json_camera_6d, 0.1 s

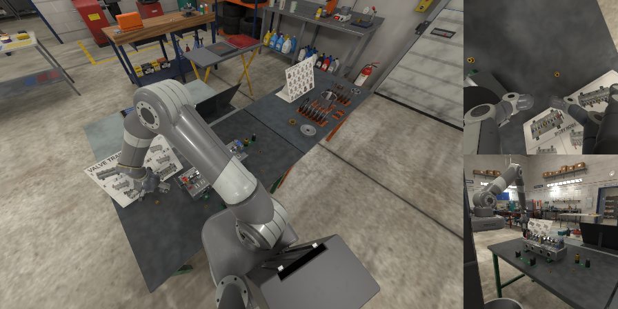R -402 199 844, 0 58 82, -100 3 -2, 24, tips 0 -25 158, 30 124 157, 0 22 160, -30 122 159. Base. Head -26 55. Camera 959, 0 -58 -82
{"arm": {"position": [-0.402, 0.199, 0.844], "rotation": [0.036, 0.817, -0.576, -0.999, 0.031, -0.018], "gripper": 0.024, "thumb": [0.000, -0.025, 0.158], "index": [0.030, 0.124, 0.157], "middle": [0.000, 0.022, 0.160], "ring": [-0.030, 0.122, 0.159]}, "base": [0.000, 0.000, 0.000], "head": [-0.459, 0.957]}

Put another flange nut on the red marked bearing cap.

{"arm": {"position": [-0.422, 0.224, 0.871], "rotation": [0.285, 0.784, -0.551, -0.958, 0.230, -0.169], "gripper": 0.024, "thumb": [0.000, -0.025, 0.158], "index": [0.030, 0.124, 0.158], "middle": [0.000, 0.023, 0.160], "ring": [-0.030, 0.126, 0.156]}, "base": [0.000, 0.000, 0.000], "head": [-0.457, 0.958]}
